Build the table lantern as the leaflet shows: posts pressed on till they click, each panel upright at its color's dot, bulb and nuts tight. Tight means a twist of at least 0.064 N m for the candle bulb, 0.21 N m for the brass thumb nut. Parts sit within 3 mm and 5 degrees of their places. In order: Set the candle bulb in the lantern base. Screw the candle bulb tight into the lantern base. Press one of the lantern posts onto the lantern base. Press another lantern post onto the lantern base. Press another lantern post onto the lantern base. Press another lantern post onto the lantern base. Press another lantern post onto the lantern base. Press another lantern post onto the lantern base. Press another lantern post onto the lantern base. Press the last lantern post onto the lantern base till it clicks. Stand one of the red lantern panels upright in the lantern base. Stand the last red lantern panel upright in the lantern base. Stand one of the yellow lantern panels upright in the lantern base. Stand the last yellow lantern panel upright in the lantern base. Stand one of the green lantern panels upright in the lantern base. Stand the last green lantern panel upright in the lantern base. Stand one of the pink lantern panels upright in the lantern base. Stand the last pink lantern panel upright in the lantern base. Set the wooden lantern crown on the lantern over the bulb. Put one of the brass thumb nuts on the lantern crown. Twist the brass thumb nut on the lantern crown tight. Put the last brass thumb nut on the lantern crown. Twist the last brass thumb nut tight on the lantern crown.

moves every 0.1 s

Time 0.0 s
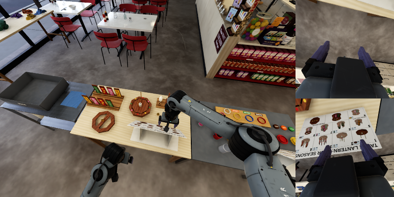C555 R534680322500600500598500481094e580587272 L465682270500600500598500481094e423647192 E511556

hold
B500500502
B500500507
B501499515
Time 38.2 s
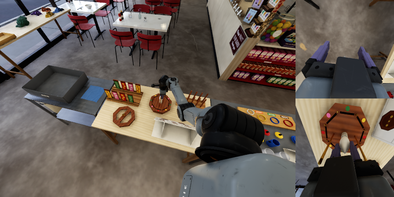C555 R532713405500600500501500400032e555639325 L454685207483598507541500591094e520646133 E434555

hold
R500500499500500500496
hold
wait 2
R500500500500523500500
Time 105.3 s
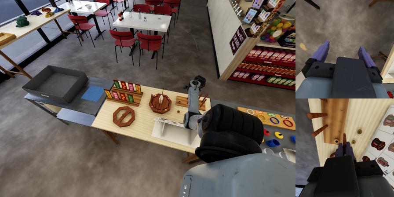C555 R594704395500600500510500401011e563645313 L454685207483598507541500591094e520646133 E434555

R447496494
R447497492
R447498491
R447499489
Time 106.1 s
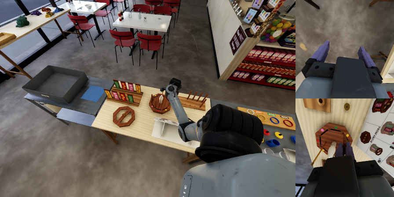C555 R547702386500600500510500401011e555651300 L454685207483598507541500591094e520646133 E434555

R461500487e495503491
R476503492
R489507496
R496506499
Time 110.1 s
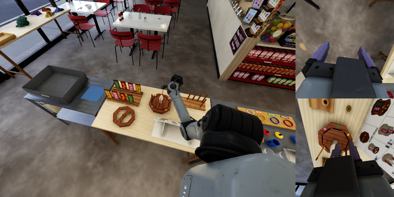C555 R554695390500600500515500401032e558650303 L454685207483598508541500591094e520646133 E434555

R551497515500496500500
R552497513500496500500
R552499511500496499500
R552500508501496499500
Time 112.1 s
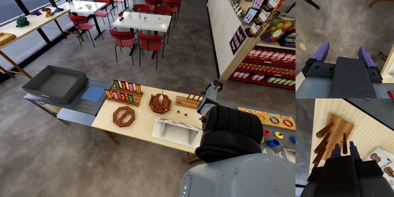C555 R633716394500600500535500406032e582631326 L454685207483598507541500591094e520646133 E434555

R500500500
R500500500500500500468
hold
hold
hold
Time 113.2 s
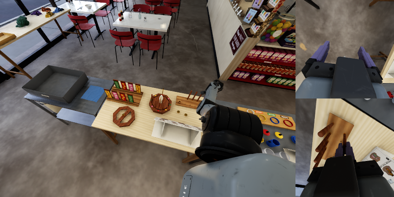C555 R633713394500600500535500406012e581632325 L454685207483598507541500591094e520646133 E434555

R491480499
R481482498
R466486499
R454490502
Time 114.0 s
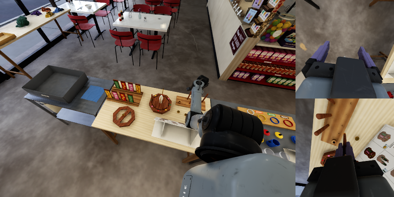C555 R599703396500600500535500406012e566644314 L454685207483598507541500591094e520646133 E434555

R448498502
R448498501
R448499498
R448499496
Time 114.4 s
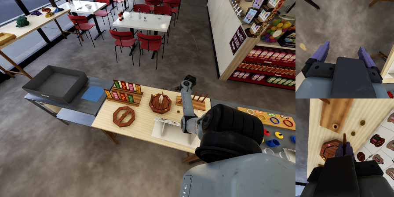C555 R576703396501600500535500406012e559647309 L454685207483598507541500591094e520646133 E434555

R449498493
R450498491
R455498490
R463499491
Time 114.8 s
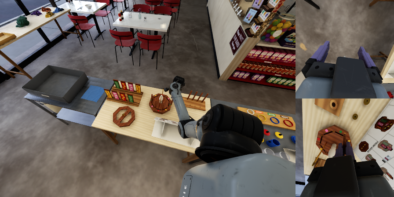C555 R555702392500600500535500406012e555649305 L454685207483598507541500591094e520646133 E434555

R478504494
R490508497
hold
R500502500
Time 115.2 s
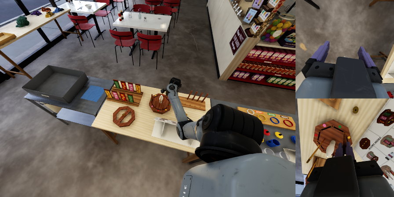C555 R550704391500600500535500406012e553650303 L454685207483598507541500591094e520646133 E434555

hold
hold
R501494500499500501500
R502490500499500502500
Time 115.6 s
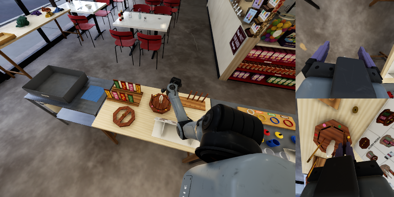C555 R551702391499600500535500406012e553650303 L454685207483598507541500591094e520646133 E434555

R502493501499500502500
R500500500
R499506500500500501500
R500510500
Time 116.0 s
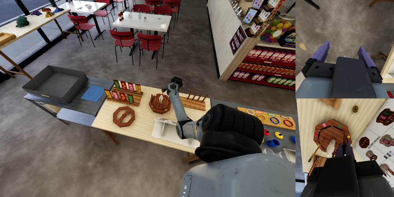C555 R551703391497600499535500406012e552650304 L454685207483598507541500591094e520646133 E434555

R500507500
hold
hold
R500502500
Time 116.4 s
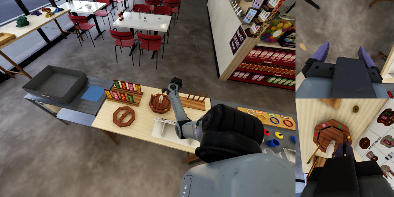C555 R551704391497600499535500406012e551650304 L454685207483598507541500591094e520646133 E434555

R499504500
R499506500
R500509500
R500513500
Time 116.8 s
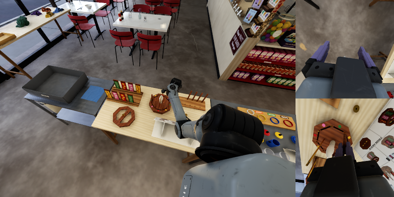C555 R551706391497600498535500406012e550650304 L454685207483598508541500591094e520646133 E434555

R500518499
R500518497
hold
hold
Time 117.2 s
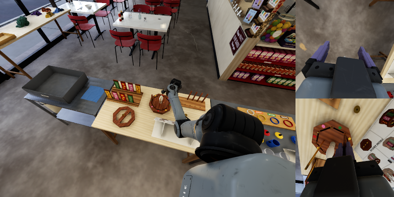C555 R551709392497600498536499407012e549649305 L455685207483598508541500591094e520646133 E434555

hold
R499504497
R498500497
R498499497
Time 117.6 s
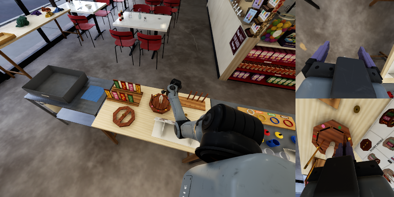C555 R551708391497600499536500407012e550650304 L454685206483598507541500591094e520646133 E434555

R499499499
hold
hold
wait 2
R500497500
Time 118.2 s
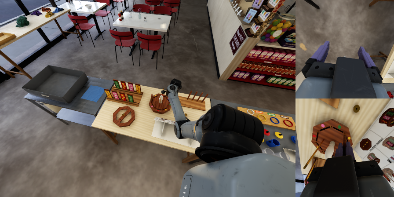C555 R551708391497600499535500406012e549650304 L454685207483598507541500591094e520646133 E434555

R500494500
R500492500
R500491500
R500494500
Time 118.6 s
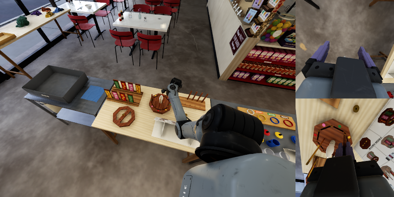C555 R550705391497600499535500406012e551650304 L454685207483598507541500591094e520646133 E434555

hold
R500500500
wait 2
R500502500
R500504500
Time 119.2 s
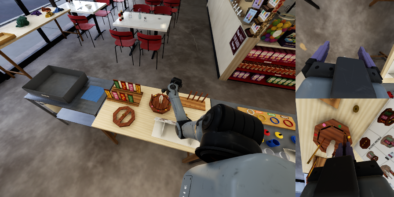C555 R551705391497600499535500406012e551650304 L454685207483598507541500591094e520646133 E434555

R500507499
R500510499
R500514500
R500515501
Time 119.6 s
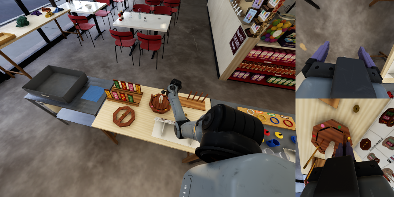C555 R551709391497600499535500406012e549649304 L454685207483598507541500591094e520646133 E434555

R500512500
hold
hold
hold
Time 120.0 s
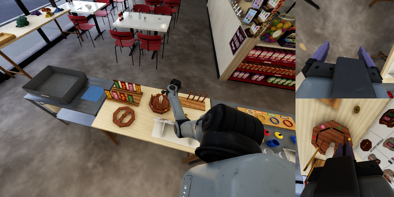C555 R551709391498600498535499407012e549649305 L455685207483598508541500591094e520646133 E434555

R498504497
R498500497
R498499498
hold
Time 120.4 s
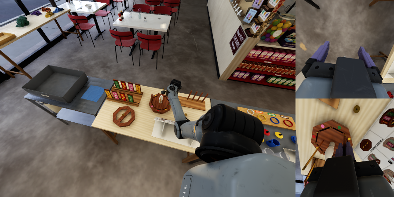C555 R551709391497600499535500406012e549650304 L454685206483598507541500591094e520646133 E434555

hold
hold
R500500500500500500520
hold
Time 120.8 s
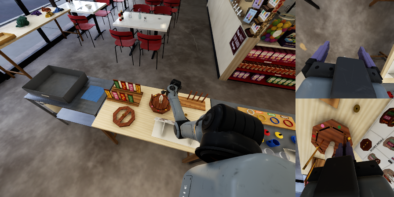C555 R550709391497600499535500406012e549650304 L454685207483598507541500591094e520646133 E434555

hold
hold
hold
hold
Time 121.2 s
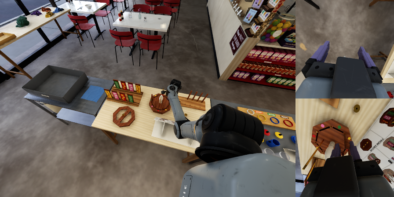C555 R550709391497600499535500406032e549650304 L454685207483598507541500591094e520646133 E434555

hold
hold
R500490500
R500480500
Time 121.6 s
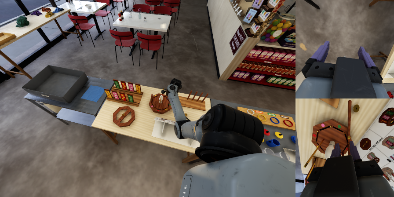C555 R550706391497600499535500406032e550650304 L454685206483598507541500591094e520646133 E434555

R501475501
R503476502
R511483508
R522491516
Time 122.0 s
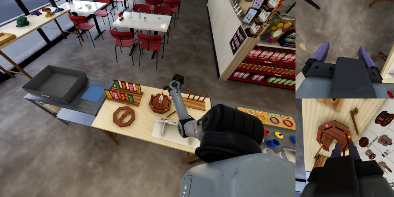C555 R554697393497600499535500406032e555649306 L454685207483598507541500591094e520646133 E434555

R531494523500500499500
R537492528
R538488529
R538484529
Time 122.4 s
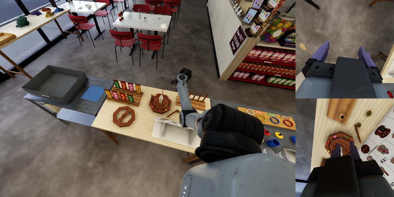C555 R570693405498600499535500406032e557644317 L454685207483598508541500591094e520646133 E434555

R536480529501500499500
R535477528501500498500
R534475527
R532476526
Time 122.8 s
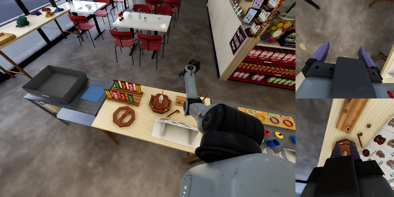C555 R586683418499600499535500407032e563634330 L454685207483598508541500591094e520646133 E434555

R525480521
R517486514501500499500
R509494506
hold
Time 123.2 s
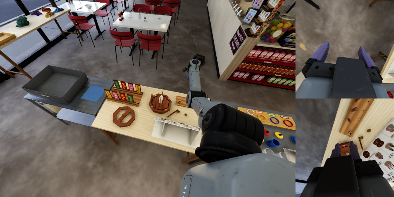C555 R592678423500600500536500407032e567626337 L454685207483598508541500591094e520646133 E434555

hold
hold
hold
R500505500e501505499 L500505500e500504500
R500512500e501512499 L500512500e500512500
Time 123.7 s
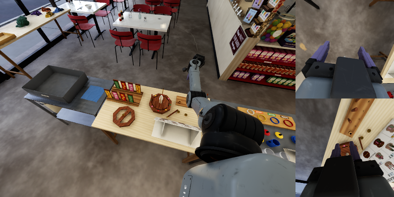C555 R592679423500600500535500407032e567627337 L454686207483598508541500591094e520647133 E434555

R500520499e500518500 L500519499e500518500
R500524500e500520500 L500524500e500520499
R500523500e500520500 L500524500e500520499
R500521500e500520500 L500522500e500520499
